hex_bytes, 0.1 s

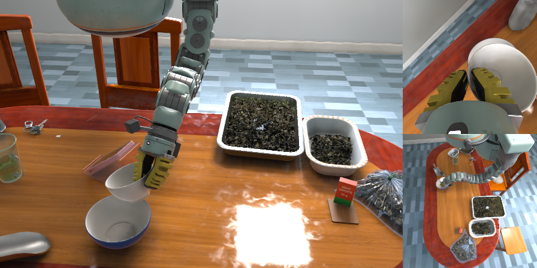R -118 579 630, -29 70 -65, -79 20 58, 6. Camera 736, 0 58 81, 100 0 0

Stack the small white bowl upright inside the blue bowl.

80780C80B800800800FFF
